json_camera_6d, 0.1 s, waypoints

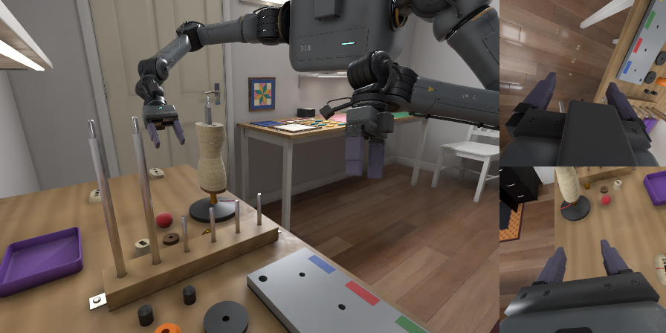R -236 -76 761, 43 82 -38, -82 18 -54, 63. L 236 10 526, -7 100 -4, -72 -8 -69, 94. Base. Camera 297, -2 -95 -31
{"right": {"position": [-0.236, -0.076, 0.761], "rotation": [0.369, -0.544, -0.753, -0.823, 0.185, -0.537], "gripper": 0.063}, "left": {"position": [0.236, 0.010, 0.526], "rotation": [0.693, 0.014, -0.721, -0.718, -0.078, -0.691], "gripper": 0.094}, "base": [0.000, 0.000, 0.000]}

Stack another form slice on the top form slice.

{"right": {"position": [-0.281, -0.054, 0.818], "rotation": [0.361, -0.540, -0.760, -0.833, 0.180, -0.524], "gripper": 0.063}, "left": {"position": [0.236, 0.009, 0.526], "rotation": [0.688, 0.013, -0.726, -0.723, -0.081, -0.686], "gripper": 0.094}, "base": [0.000, 0.000, 0.000]}
